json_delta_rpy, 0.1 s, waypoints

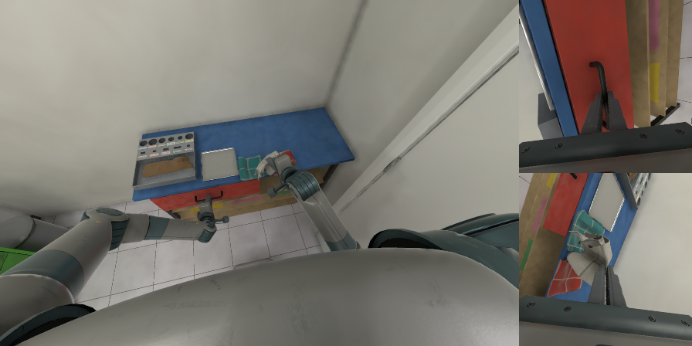R 554 -151 976, 81 17 -56, 52 24 82, 4. L 572 165 693, 83 2 -56, -56 -1 -83, 12. Base. Head -12 58. Camera 125 -14 1607, 51 -11 -85, -21 -98 0

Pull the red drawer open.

{"right": {"position": {"x": -0.6, "y": 0.2, "z": 0.7}, "rotation": {"roll": -0.1, "pitch": -0.4, "yaw": 0.0}, "grip": 0.05}, "left": {"position": {"x": -39.3, "y": -2.0, "z": 0.1}, "rotation": {"roll": -0.2, "pitch": 1.0, "yaw": -0.2}, "grip": 0.00}, "base": {"forward": 0.1, "left": -0.1, "turn_left": 0.0}, "head": {"pan": -0.1, "tilt": -0.2}}
